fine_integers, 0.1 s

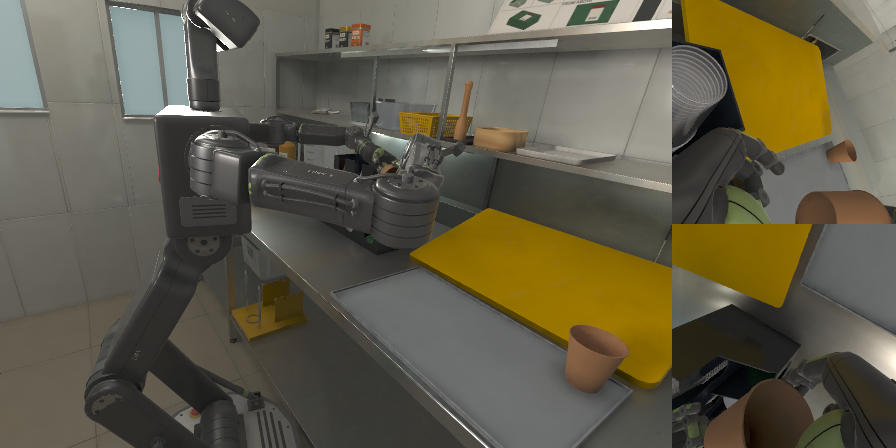R 506 -15 287, 9 99 -7, 23 -8 -97, 81, tips 15 1 124, 23 98 126, 6 96 125, -10 41 62, -22 39 57. L 551 123 291, -31 -94 -16, -88 22 41, 49, tips 15 -3 125, 15 -90 125, 6 -43 74, -10 -40 66, -21 -39 59. Base. Camera 23 -849 512, 33 87 -36, 94 -33 6
50644,-1537,28714,-16376,-1265,-2512,8059,1521,127,12443,2345,9770,12589,609,9601,12498,-978,4099,6230,-2169,3935,5677,55096,12300,29075,13227,-11826,5971,4857,1465,-316,12469,1530,-9018,12540,603,-4329,7421,-986,-4001,6592,-2120,-3913,5927,0,0,0

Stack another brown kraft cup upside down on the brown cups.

50646,-1515,28714,-16382,-1262,-2508,7682,1507,371,12465,2343,9666,12612,611,9439,12499,-980,4106,6208,-2100,3948,5727,54800,11781,28850,13232,-11828,5970,5000,1565,-216,12469,1530,-9217,12540,605,-4337,7351,-992,-3993,6592,-2092,-3916,5932,5,-4,-1
